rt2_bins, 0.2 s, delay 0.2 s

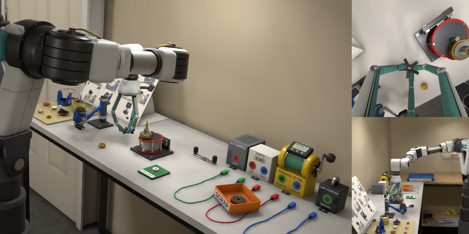R 625 47 51, 0 0 -100, -98 -19 0, 18, tips 0 -19 199, 10 9 197, -10 9 197. Base. Camera -752 -937 715, 82 46 -33, 52 -85 9

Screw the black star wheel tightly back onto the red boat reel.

0 129 128 128 128 128 128 250 128 128 128 128 128 128 128 128 128 128 128 128
